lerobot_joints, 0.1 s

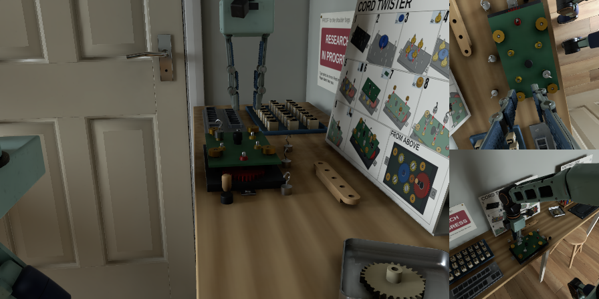R joints -29 23 -13 94 6 63 104, 501 164 119, -1 1 -100, -100 0 1, 30. Torso joints 283. Base. Camera 401 -610 261, 7 95 -30, 100 -8 -2
{"j1.pos": -28.5, "j2.pos": 23.4, "j3.pos": -12.7, "j4.pos": 93.8, "j5.pos": 6.4, "j6.pos": 63.5, "j7.pos": 103.8, "grip.pos": 21, "t1.pos": 283.1, "forward.pos": 0.0, "left.pos": 0.0, "turn_left.pos": 0.0}

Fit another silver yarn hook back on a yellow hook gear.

{"j1.pos": -26.5, "j2.pos": 31.2, "j3.pos": -12.4, "j4.pos": 81.9, "j5.pos": 7.7, "j6.pos": 67.6, "j7.pos": 102.8, "grip.pos": 21, "t1.pos": 283.1, "forward.pos": 0.0, "left.pos": 0.0, "turn_left.pos": 0.0}
